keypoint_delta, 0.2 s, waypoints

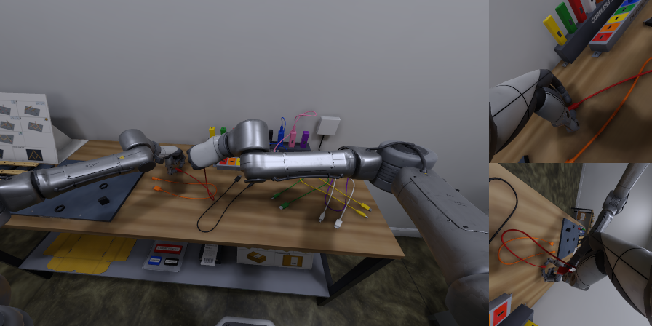R -142 380 441, -35 57 74, -87 8 -48, 3, tips 16 37 134, 18 63 135, 7 49 67, -11 47 60. L -291 549 557, 0 100 0, -46 0 -89, 8, tips 17 -34 122, 18 -69 123, 7 -47 80, -11 -43 71. Base. Head 4 42. Camera 557, 0 68 74, 100 0 0

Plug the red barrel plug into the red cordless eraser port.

R500500500496500497504499502t504536483i506466482m500499500r500499500 L497504502498501496502501504t499502501i500499501m499500501r500500501 B500500500 E500500
